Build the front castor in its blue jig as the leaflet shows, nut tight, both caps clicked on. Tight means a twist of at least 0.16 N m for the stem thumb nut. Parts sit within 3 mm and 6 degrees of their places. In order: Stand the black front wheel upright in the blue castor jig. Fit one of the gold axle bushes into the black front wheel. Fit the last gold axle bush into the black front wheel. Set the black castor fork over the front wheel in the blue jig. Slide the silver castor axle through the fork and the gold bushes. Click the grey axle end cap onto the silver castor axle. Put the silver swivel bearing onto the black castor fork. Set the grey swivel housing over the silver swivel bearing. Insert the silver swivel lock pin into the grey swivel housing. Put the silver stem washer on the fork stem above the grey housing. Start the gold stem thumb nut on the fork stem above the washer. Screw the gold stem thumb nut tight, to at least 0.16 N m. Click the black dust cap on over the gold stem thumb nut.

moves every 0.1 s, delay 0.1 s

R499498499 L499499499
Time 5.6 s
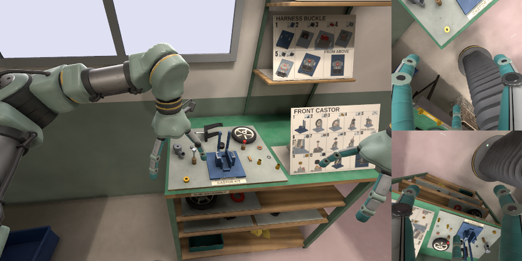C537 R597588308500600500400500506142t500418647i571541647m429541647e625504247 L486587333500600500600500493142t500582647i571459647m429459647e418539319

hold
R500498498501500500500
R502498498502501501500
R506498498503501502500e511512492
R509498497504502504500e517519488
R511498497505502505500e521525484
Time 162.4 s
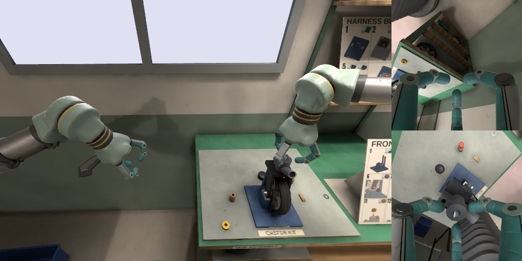C537 R572597339500600501512501401047t500468632i528516632m473516632e618526285 L453606340530592525406523527028t500522633i519489633m481489632e377573292

R544496471500508500500
R556512473500511500500
R561525483500512500500
R561535499499513500500
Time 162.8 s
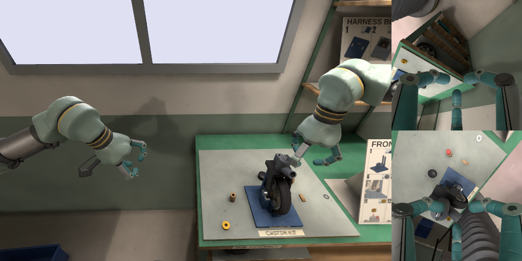C537 R585596333500600501503501400047t500468632i528516632m473516632e628529274 L453606340530592525406523527028t500522633i519489633m481489632e377573293

R557541512499513500500
R551546523499513500500e507534507
R544548530500512499500
R532551537500512499500
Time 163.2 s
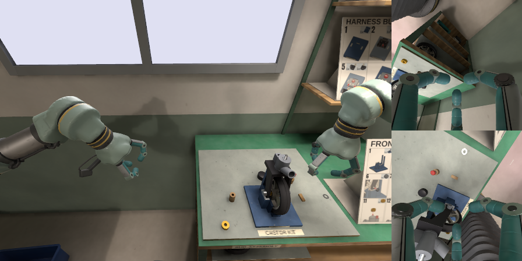C537 R602608336499600500489500401047t500468632i528516632m473516632e631538274 L453606341530592525406523527028t500522633i519489633m481489632e377573293

R520553541501513499500
R501551544501513500500
R487548545501512500500
R479541540501510500500
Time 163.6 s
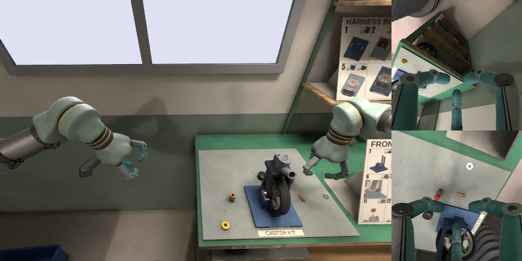C537 R608625349500600499476499403047t500468632i528516632m473516632e625548285 L453606340529592525406523527028t500522633i519489633m481489632e377573292

R478533532501508500500
R484521521
R490510510
hold
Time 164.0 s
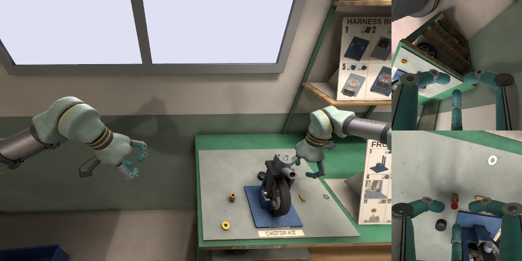C537 R602635358500600499468499405047t500468632i528516632m473516632e618553293 L453606340530592525406523527028t500522633i519489633m481489632e377573292

hold
hold
hold
Rt500504500i497498500m503498500
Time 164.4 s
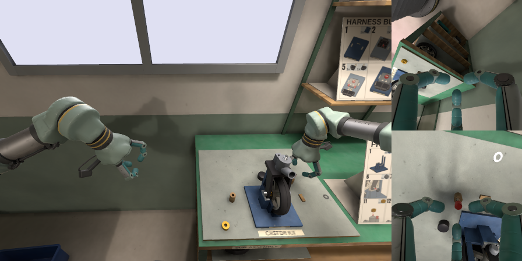C537 R602635359500600500468500405047t500468632i528516632m473516632e618554294 L453606340530592525406523527028t500522633i519489633m481489632e377573292

Rt500510500i491495500m504498500
Ri496498500m504498500
Rt500505500i496498500m504498500
Rt500502500i497499500m504498500
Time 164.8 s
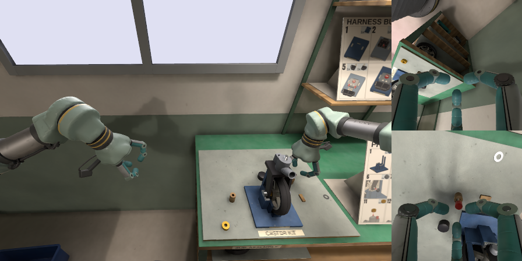C537 R602636359500600500468500405033t500477632i522513632m477514632e618554294 L453606340530592525406523527028t500522633i519489633m481489632e377573292

Rm504498500
Rt500500499i498499499m502499499
Rt500500501i499499500m502499500
R500500499t500501500i497498499m503498499
R501506497t500500501i500500501m501499501
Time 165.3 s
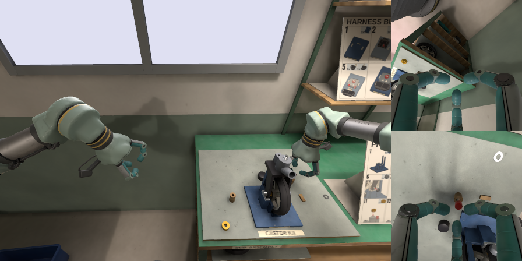C537 R602635359500600500468500405028t500478632i519511632m481512632e618554294 L453606340530592525406523527028t500522633i519489633m481489632e377573292

R501513496500501499500t500502499i497498499m503498499
R501517496t500499500i501501501m499500501
R501516497
R500511498500500500500t500499501
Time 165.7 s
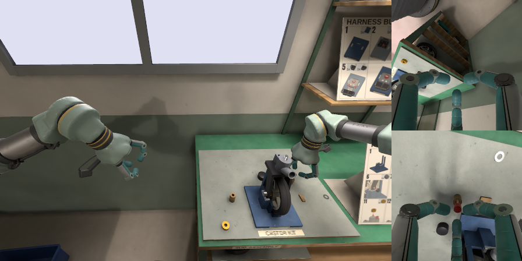C537 R602639359500600500467500405025t500478632i518510632m482510632e618556294 L453606340530592525406523527028t500522633i519489633m481489632e377573292

hold
hold
hold
hold
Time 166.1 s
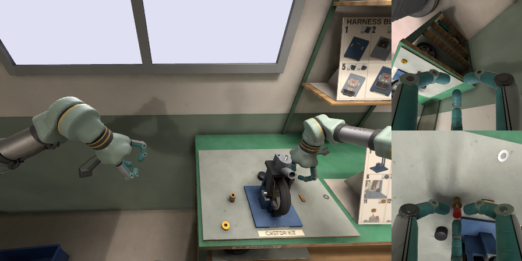C537 R602642359500600500468500405027t500478633i519511633m481511633e617557294 L453606340530592525406523527028t500522633i519489633m481489632e377573292

Rt500506500i496497500m504498500
hold
Rt500505500i496497500m505498500
Rt500504500i495497500m505497500
Rt500504500i495498500m504497500
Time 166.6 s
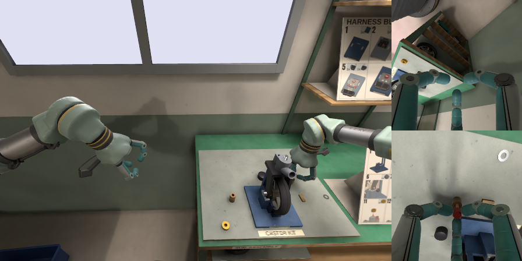C537 R602642359500600500468500405016t500484633i514508633m486508633e617557294 L453606340530592525406523527028t500522633i519489633m481489632e377573292

Rt500504500i495498500m504497500
Rt500501498i498499498m502499498
Rt500503497i494496495m506497495
Rt500506495i491494492m510494492
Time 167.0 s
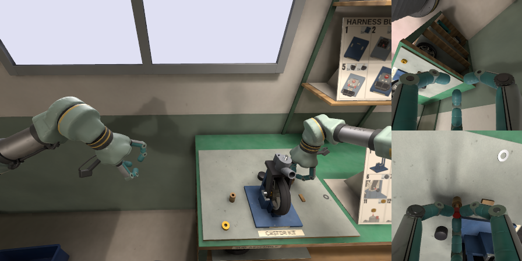C537 R602642359500600500468500405012t500486632i512507633m488507633e617557294 L453606340530592525406523527028t500522633i519489633m481489632e377573292

Rt500507495i490494492m511494492
Rm510495493
hold
R500495499
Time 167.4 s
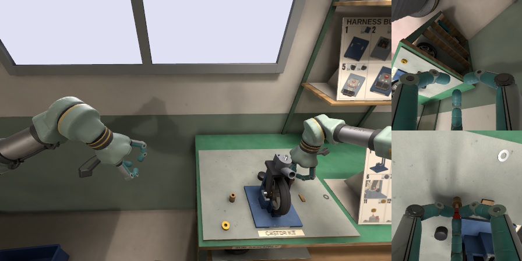C537 R602642359500600500468500405010t500486632i512506632m489507632e617557294 L453606340530592525406523527028t500522633i519489633m481489632e377573292

R500489499
R500479499
R500469498
R505458496500498500500
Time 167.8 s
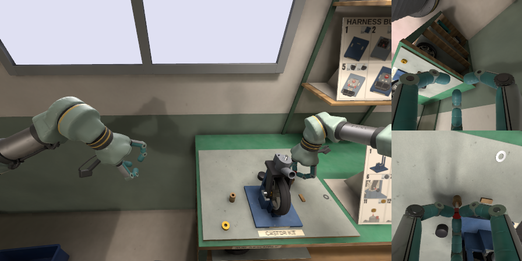C537 R602637359500600500468500405010t500486632i512506632m489507632e618555293 L453606340530592525406523527028t500522633i519489633m481489632e377573292

R514449493500496500500
R517441489500493500500
R512436486500491500500
R499434484500489500500
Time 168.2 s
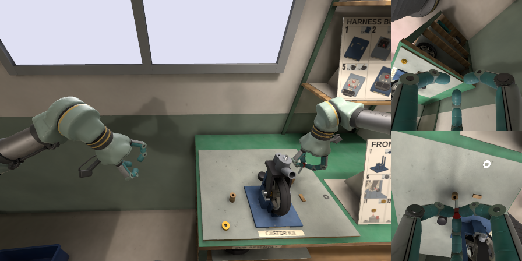C537 R606621356500600500473500404010t500486631i512506632m489507632e621546289 L453606340530592525406523527028t500522633i519489633m481489632e377573292

R482435484500488500500
R468439484499489500500
R457444485499489500500
R449450487499489500500
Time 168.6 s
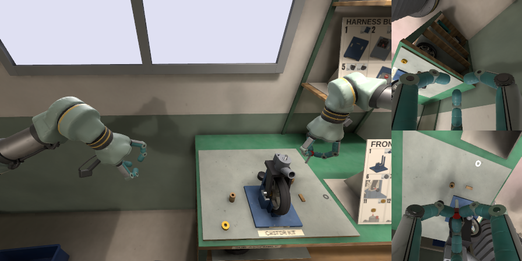C537 R599602352500600500485500401010t500487631i512506632m489507632e621535285 L453606340530592525406523527028t500522633i519489633m481489632e377573292

R443455488500489500500e479470508
R441460488500489500500
R441465489500490500500
R448474490499492500500
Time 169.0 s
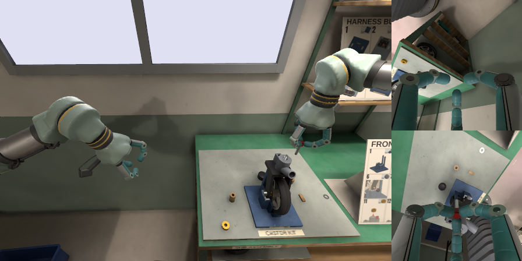C537 R582590349500600500496500400010t500487631i512506632m489507632e616526287 L453606340530592525406523527028t500522633i519489633m481489632e377573292

R460488492499494500500
R474498495500496500500
hold
hold
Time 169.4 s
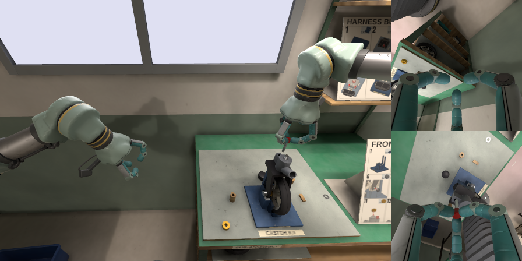C537 R571587348501600500502500400010t500487631i512506632m489507632e612523289 L453606340530592525406523527028t500522633i519489633m481489632e378573292

R499500498
hold
hold
hold
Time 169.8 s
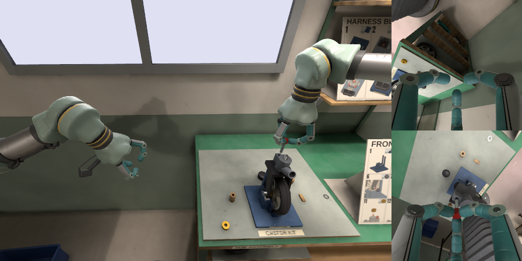C537 R571587347500600500502500400010t500487631i512506632m489507632e612523290 L453606340530592525406523527028t500522633i519489633m481489632e377573292

R500502499499500501500
R501504499498500501500
R501507499
R501508499
R500508499
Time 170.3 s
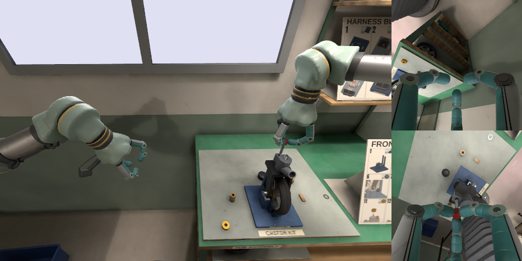C537 R571589348500600499502499400010t500487631i512506632m489507632e612525290 L453606340530592525406523527028t500522633i519489633m481489632e377573292

R500507498
R500505498
hold
hold
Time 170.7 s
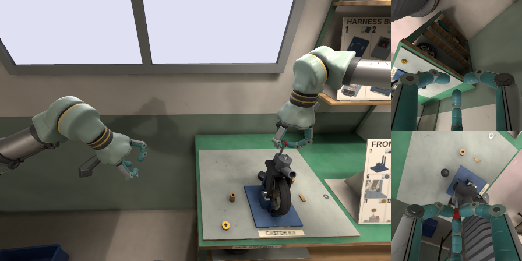C537 R571591347500600498502498400010t500487631i512506632m489507632e612526291 L453606340530592525406523527028t500522633i519489633m481489632e377573292

hold
hold
R500505499
R500510498
R500514498
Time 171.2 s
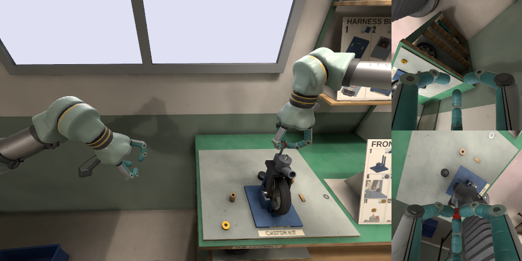C537 R571592348500600498502498400010t500487631i512506632m489507632e612527291 L453606340530592525406523527028t500522633i519489633m481489632e377573292

R501515498
R501513498
R500512498
R500510499
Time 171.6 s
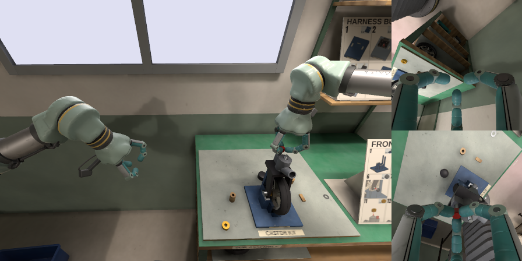C537 R571597347500600498502498400010t500487631i512506632m489507632e613529291 L453606340530592525406523527028t500522633i519489633m481489632e377573292

R500509499
hold
hold
hold
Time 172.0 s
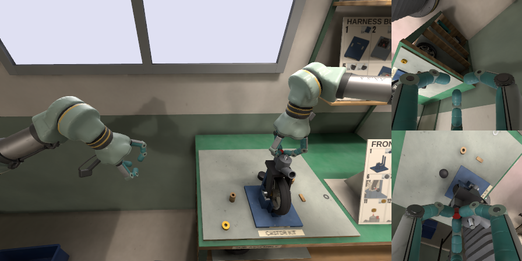C537 R571600347500600498502498400010t500487631i512506632m489507632e613531292 L453606340530592525406523527028t500522633i519489633m481489632e377573292

hold
hold
Rt500503499i495497497m505497497
Rt500499500i499500500m501500500
Rt500498500i501501500m499501500
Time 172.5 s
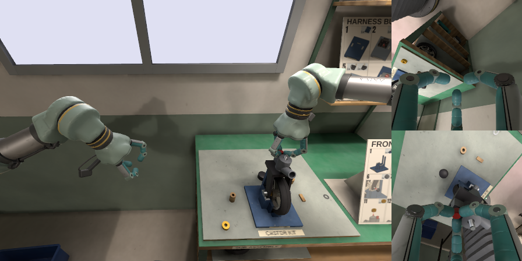C537 R571600347500600498502498400011t500486632i512506632m488507632e613531292 L453606340530592525406523527028t500522633i519489633m481489632e377573292

Rt500497500i502501500m498501500
Rt500497499i503502499m497502499
Rt500493500i507504500m493504500
Rm493504500
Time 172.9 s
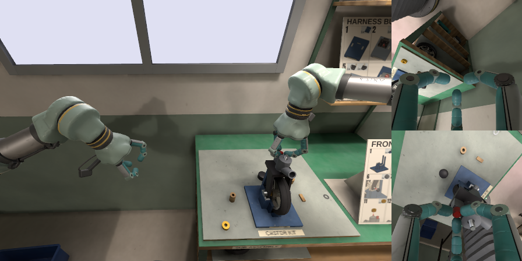C537 R571600347500600498502498400020t500481632i516509632m485509632e613531292 L453606340530592525406523527028t500522633i519489633m481489632e377573292

Rm495503501
hold
hold
R500496499i500501500
R501491499
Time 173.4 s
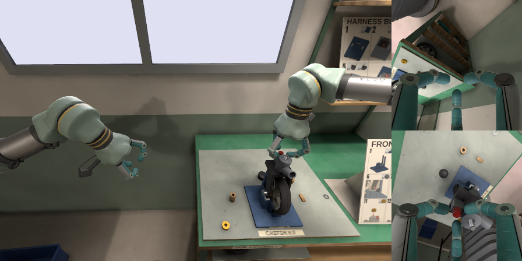C537 R571600347500600498502498400030t500477632i520511632m480511633e613531292 L453606340530592525406523527028t500522633i519489633m481489632e377573292

R501480498500499500500
R502468495500497501500
R513465491500493501500
R534472488500486501500
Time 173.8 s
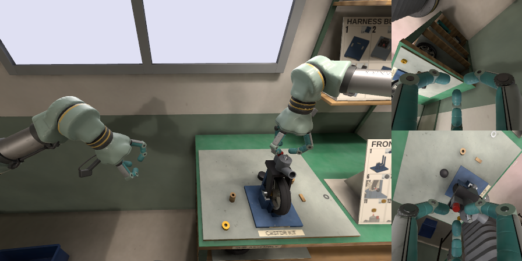C537 R572593347499600498505498400030t500477632i520512632m480512633e613527290 L453606340530592525406523527028t500522633i519489633m481489632e377573292

R553486487500480500500
R566503488500475500500
R567519491501473500500
R563534493501473500500
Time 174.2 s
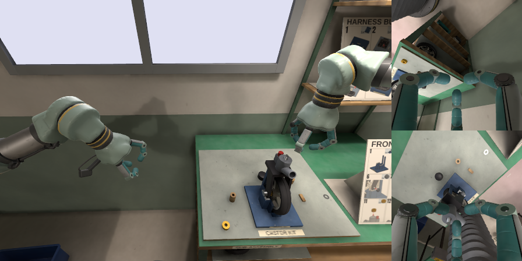C537 R589591344499600498527499404030t500477632i520512632m480512633e622527281 L453606340530592525406523527028t500522633i519489633m481489632e377573292

R556546495501473500500
R549555495500474500500
R544560496500474500500
R542562496501475499500
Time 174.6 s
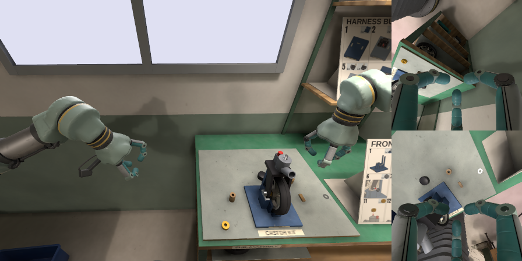C537 R605607342499600498553499415030t500477632i520512632m480512633e628536277 L453606340530592525406523527028t500522633i519489633m481489632e377573292

R541563496501475499500e509532499
R540564496501476500500e507531499
R539563496501476500500e505534502
R538562497501476500500e504539502
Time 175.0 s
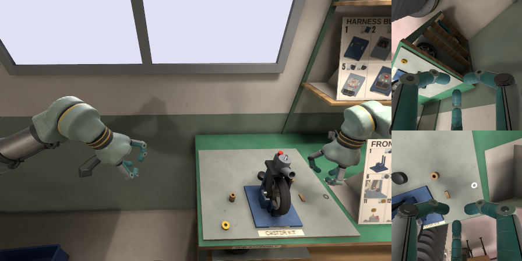C537 R617627342499600499573500432030t500477632i520512632m480512633e631546276 L453606340530592525406523527028t500522633i519489633m481489632e377573292

R535557497501478500500
R531549497501481500500
R523535497501486500500
R513520498
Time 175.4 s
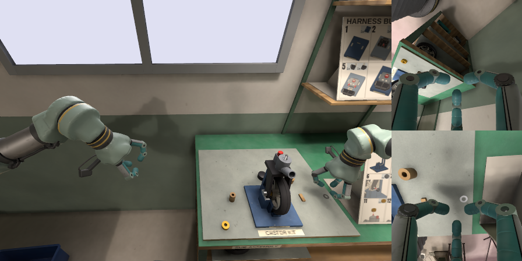C537 R627643341499600499586500449030t500477632i520512632m480512633e632556276 L453606340529592525406523527028t500522633i519489633m481489632e377573292

hold
hold
hold
hold
hold
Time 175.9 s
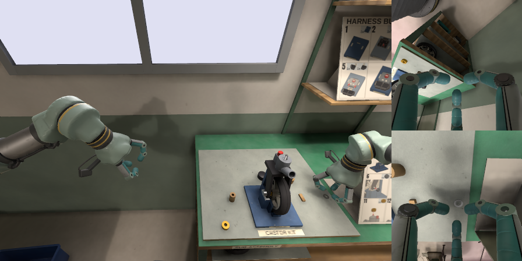C537 R629646341499600499588500452030t500477632i520512632m480512633e632558276 L453606340530592525406523527028t500522633i519489633m481489632e377573292

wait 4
R501508499501500499500
R502517499
R502523499
R501522500
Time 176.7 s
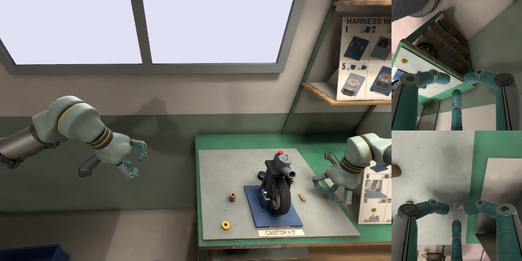C537 R630650341500600500588500452030t500477632i520512632m480512633e632560277 L453606340530592525406523527028t500522633i519489633m481489632e377573293

R500515500
hold
hold
R500499498501500500500
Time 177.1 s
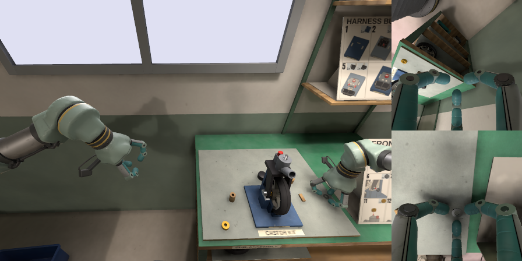C537 R630654341500600500588500452030t500477632i520512632m480512632e631562278 L453606340530592525406523527028t500522633i519489633m481489632e377573292

hold
hold
R500499499
hold
R500500499m499501501
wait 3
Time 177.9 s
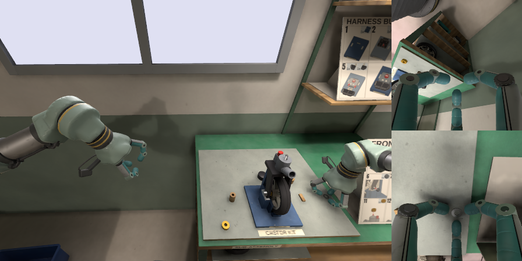C537 R630654342500600501588500452030t500477632i520512632m480511632e631562278 L453606340530592525406523527028t500522633i519489633m481489632e377573293

Rt500505501i496497501m504498501
Ri496497500
hold
R499500499t500504500i496497500m505498500
Ri496498500m505498500
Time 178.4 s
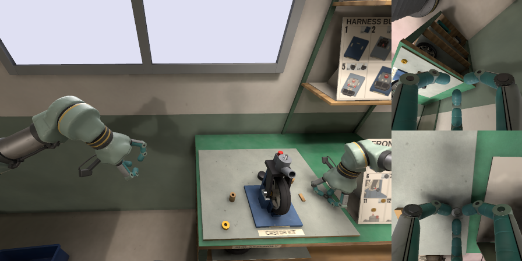C537 R630653342500600501588500452020t500482633i516509632m483509633e631562278 L453606340530592525406523527028t500522633i519489633m481489632e377573293

Rt500504500i496498500m505497500
Rt500504500i496498500m504497500
Rt500504500i496498500m504497500
Rt500500499i499499499m501499499
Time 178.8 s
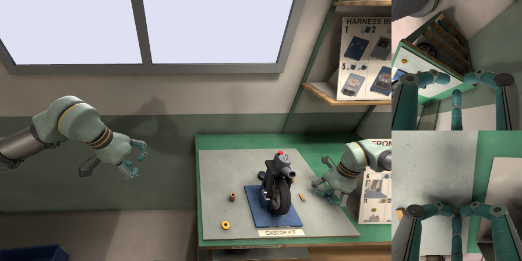C537 R630653342500600501588500452013t500485633i513507633m487508633e631562278 L453606340530592525406523527028t500522633i519489633m481489632e377573293

Rt500502498i496498497m504497497
R500500498t500503497i495497496m505497496
hold
hold
hold
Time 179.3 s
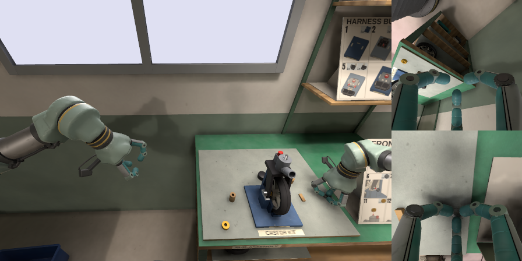C537 R630653341500600501588500452013t500485633i513507633m487507633e631562278 L453606340530592525406523527028t500522633i519489633m481489632e377573293

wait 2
R500496499
R500491499
R499483499
R496473499500499500500
R488461499500498500500
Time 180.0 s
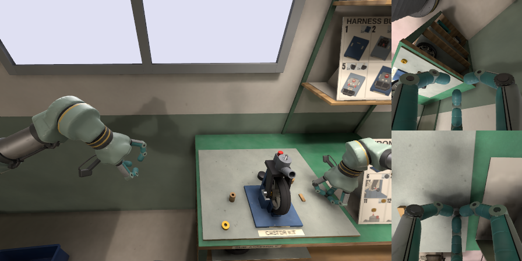C537 R629650341500600501588500452013t500485633i512507633m487507633e632560277 L453606340530592525406523527028t500522633i519489633m481489632e377573292

R480451499500497500500
R471443498500496500500
R466439498500495500500
R463437497499494500500
